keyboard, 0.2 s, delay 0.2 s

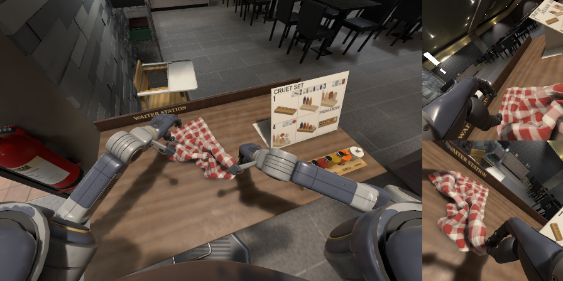R 127 546 276, -1 100 0, -21 0 98, 0, tips 14 39 124, 24 47 125, 6 48 124, -10 43 56, -22 42 51. L -145 477 384, 13 92 37, -31 39 -87, 38, tips 15 -20 124, 24 -73 125, 6 -73 125, -10 -40 66, -21 -39 60. Base. Head 0 54. Camera 1453, 0 81 58, 100 0 0

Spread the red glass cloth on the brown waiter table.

R> a14 w1 q2 B 1 -4 -1.5
